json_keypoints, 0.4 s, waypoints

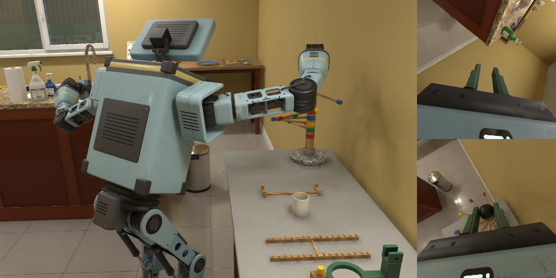R 676 -387 380, 65 24 -72, 34 -94 0, 31. L 363 782 264, 92 5 -38, 33 39 86, 27. Base. Camera -937 -1012 732, 74 57 -34, 60 -80 -3
{"right": {"points": [598.2, -415.5, 467.2, 667.1, -363.2, 380.3, 684.7, -411.2, 380.4]}, "left": {"points": [251.8, 776.4, 309.4, 370.6, 791.1, 284.2, 355.1, 773.1, 244.0]}, "base": [0.0, 0.0, 0.000]}

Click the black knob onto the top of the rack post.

{"right": {"points": [600.3, -415.6, 474.9, 673.4, -378.2, 386.7, 680.3, -397.2, 386.7]}, "left": {"points": [252.6, 776.0, 310.3, 371.3, 790.6, 285.1, 355.8, 772.7, 245.0]}, "base": [0.0, -0.1, 0.000]}
